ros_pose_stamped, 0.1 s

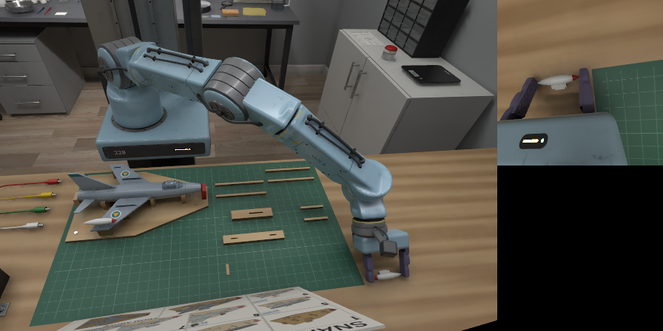R 627 530 15, 69 2 -72, 4 -100 0, 69. Base. Camera 852 205 583, -70 14 -70, 14 99 6
pose: {position: {x: 0.6272, y: 0.5301, z: 0.0149}, orientation: {x: -0.927, y: -0.017, z: -0.373, w: 0.006}}
gripper: {position: 0.0693}
base: {forward: 0.0000, left: 0.0000, turn_left: 0.000}

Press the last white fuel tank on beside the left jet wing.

pose: {position: {x: 0.6267, y: 0.5314, z: 0.0159}, orientation: {x: -0.927, y: -0.017, z: -0.374, w: 0.006}}
gripper: {position: 0.0293}
